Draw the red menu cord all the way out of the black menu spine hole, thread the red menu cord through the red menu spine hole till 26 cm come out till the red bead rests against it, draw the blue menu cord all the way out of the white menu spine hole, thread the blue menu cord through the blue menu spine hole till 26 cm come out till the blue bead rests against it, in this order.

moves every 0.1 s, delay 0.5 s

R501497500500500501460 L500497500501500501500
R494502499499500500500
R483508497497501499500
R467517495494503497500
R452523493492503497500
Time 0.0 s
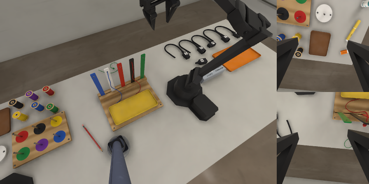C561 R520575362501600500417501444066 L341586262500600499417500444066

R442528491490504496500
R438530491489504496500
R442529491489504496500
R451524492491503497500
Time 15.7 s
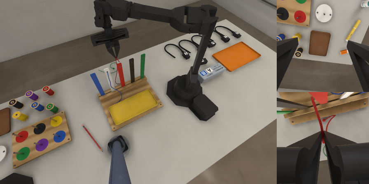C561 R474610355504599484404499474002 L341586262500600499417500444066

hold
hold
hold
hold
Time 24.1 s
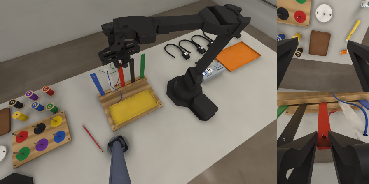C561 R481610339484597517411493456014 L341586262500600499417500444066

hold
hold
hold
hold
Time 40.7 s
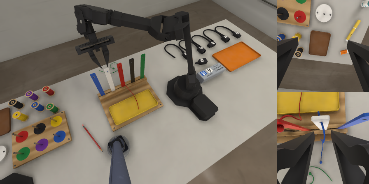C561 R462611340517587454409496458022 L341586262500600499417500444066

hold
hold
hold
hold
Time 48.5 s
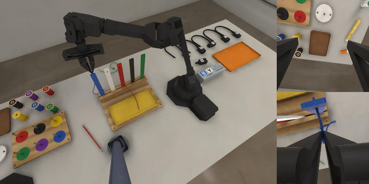C561 R449613334499597476404492474002 L341586262500600499417500444066

R499500500481500492500
R500498498481500493500
R500497497483499494500
R499495498486499496500
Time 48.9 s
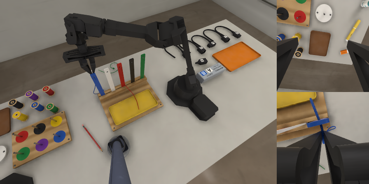C561 R451613331503594467404494474002 L341586262500600499417500444066

R499494498491499498500
R499493499495500500500
hold
hold
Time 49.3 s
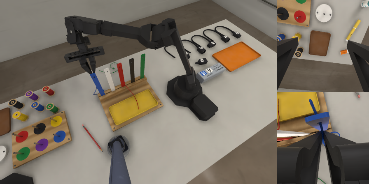C561 R451615331512586451403499475002 L341586262500600499417500444066

hold
hold
hold
R499493500500500501512
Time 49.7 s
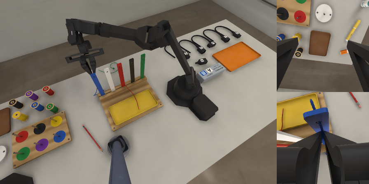C561 R451616331516581443403501474002 L341586262500600499417500444066

hold
hold
hold
R499493500
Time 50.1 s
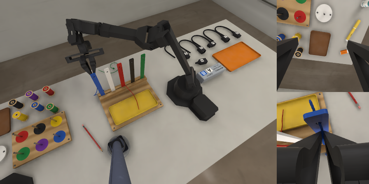C561 R451616331516581443403501474002 L341586262500600499417500444066

hold
hold
hold
hold
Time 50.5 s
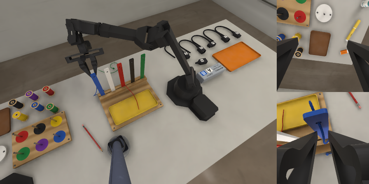C561 R451616331516580443403502474014 L341586262500600499417500444066

hold
R500480501503499506500
R500466502507499509500
R500453503512497512500
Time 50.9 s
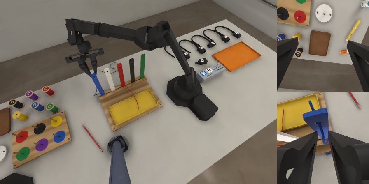C561 R451616331516580443403502474014 L341586262500600499417500444066

R501443503516496515500
R503439502518495516500
R505443500518495516500
R508453495518496516500
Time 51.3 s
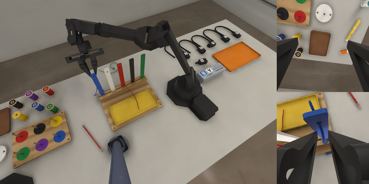C561 R451615331516581444403501474014 L341586262500600499417500444066

R512464489519496516500
R515474482519496516500
R517484477519497515500
R515494478518497515500
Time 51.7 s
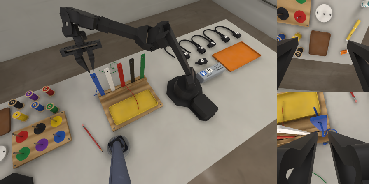C561 R450605333509590458405496470014 L341586262500600499417500444066

R512502484518497515500
R507510492517497514500
R503514499515498513500
R501513502512498511500
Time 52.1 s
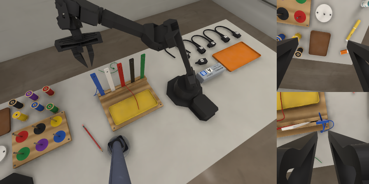C561 R453598329498597477407490465014 L341586262500600499417500444066

R500507503509499510500
R501498502
hold
hold
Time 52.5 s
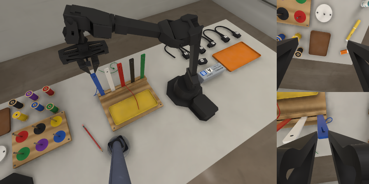C561 R455603324487599496410486459014 L341586262500600499417500444066

hold
hold
R502486500499500504486
hold
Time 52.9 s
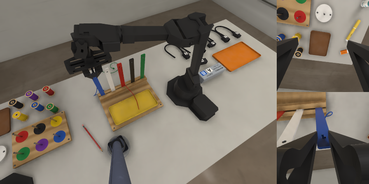C561 R455609324480598506411485456014 L341586262500600499417500444066

hold
hold
hold
hold
hold
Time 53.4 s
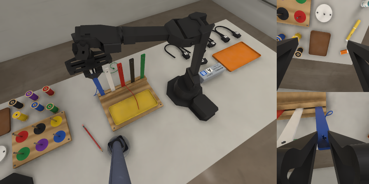C561 R455609325480598506411485456004 L341586262500600499417500444066

hold
hold
hold
hold
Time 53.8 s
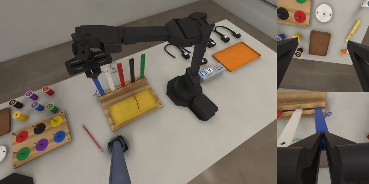C561 R455609324480598506412484456001 L341586262500600499417500444066

hold
R503487499503501505500
R504488496507502507500
R505488492513503509500
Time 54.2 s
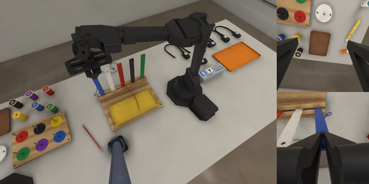C561 R455609324480598506412484456001 L341586262500600499417500444066

R506488490514502510500
R508485488507498509500
R510481486496494507500
R514480485487491505500
R519483481482490504500
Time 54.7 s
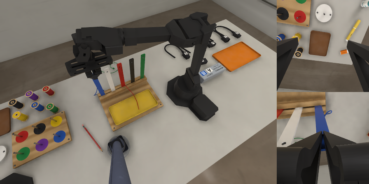C561 R456609323478597513411485458001 L341586262500600499417500444066

R524490477480490503500
R529496473479490503500
R532501470479489502500
R532504470479489502500
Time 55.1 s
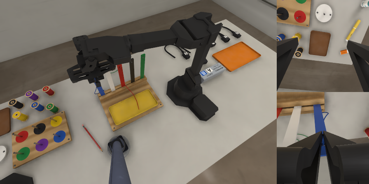C561 R458608318473595514414482453001 L341586262500600499417500444066

R530507473479490502500
R528511475479491502500
R527520476480492502500
R526529475482492502500
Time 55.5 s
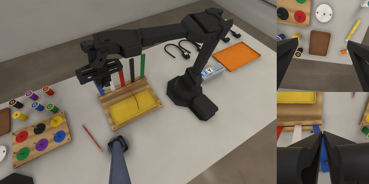C561 R466610310473596490419472448001 L341586262500600499417500444066

R523542476484493501500
R520552479486495500500
R517558483488496500500
R515560486489497499500
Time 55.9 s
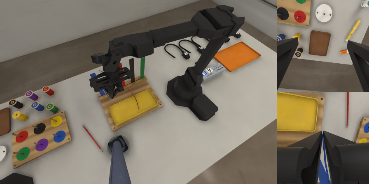C561 R477618301477591465426460445001 L341586262500600499417500444066

R512552489491498499500
R509541492493499499500
R506531495494500499500
R504524496
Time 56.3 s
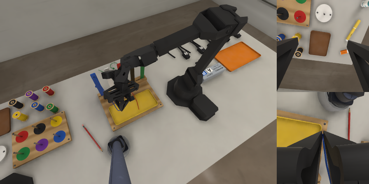C561 R483632295480585451430453446001 L341586262500600499417500444066

R502515498497501500500
hold
hold
hold
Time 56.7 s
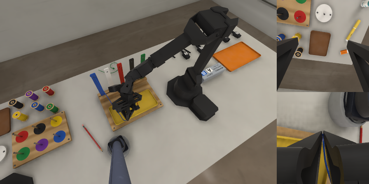C561 R487649292484581443433449446001 L341586262500600499417500444066

hold
hold
hold
hold
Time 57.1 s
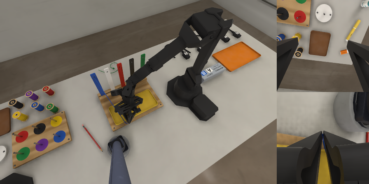C561 R488652291484580442432449448001 L341586262500600499417500444066

R498499501500500500520
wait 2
R498497500
R498496499499501501500
hold
R497493499
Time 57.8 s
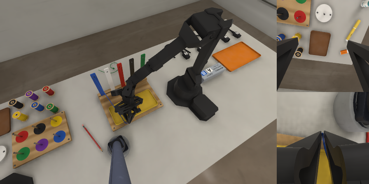C561 R488652291484580442432449448012 L341586262500600499417500444066

R496481499500500503500
R494467498500500505500
R493449498501499508500
R494438498502498509500
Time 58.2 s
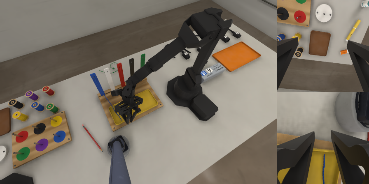C561 R488653292485580442432449447021 L341586262500600499417500444066

R496434498503498508500
R497435499503497507500
R497443499503497506500
R497454499
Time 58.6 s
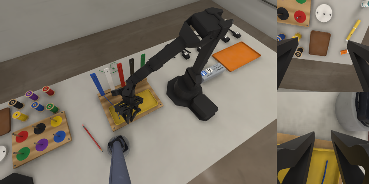C561 R488648292483581444431450448021 L341586262500600499417500444066

R497467499501499505500
hold
hold
hold
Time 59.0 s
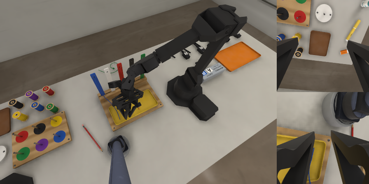C561 R487633292481582446434449445021 L341586262500600499417500444066

hold
hold
hold
hold
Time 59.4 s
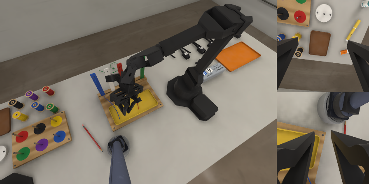C561 R487626292480583448435449444021 L341586262500600499417500444066

hold
hold
hold
hold
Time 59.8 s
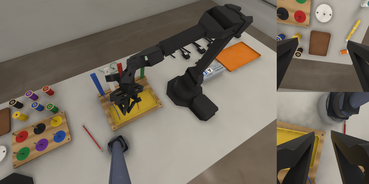C561 R487626292480583448435449444021 L341586262500600499417500444066

hold
hold
hold
hold
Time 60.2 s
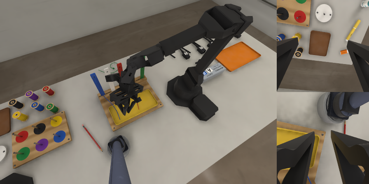C561 R487626292480583448435449444021 L341586262500600499417500444066

done
